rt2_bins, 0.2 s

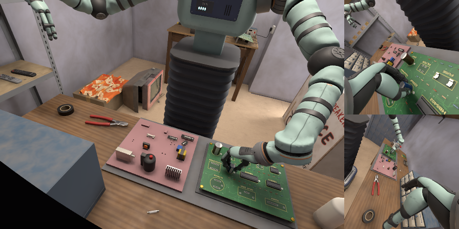R 400 -500 322, 0 0 -100, 51 86 0, 81, tips 13 -10 103, 18 89 104, 3 90 105. L 482 211 53, 0 0 -100, 19 98 0, 10, tips 13 -27 104, 20 -49 106, 5 -50 105. Camera 888 86 525, -76 -18 -62, -32 94 11

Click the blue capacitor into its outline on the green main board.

0 128 128 128 128 128 128 0 128 128 128 128 128 128 128 128 128 128 128 127 128 128 128 255 128 127 127 128 128 128 128 129 128
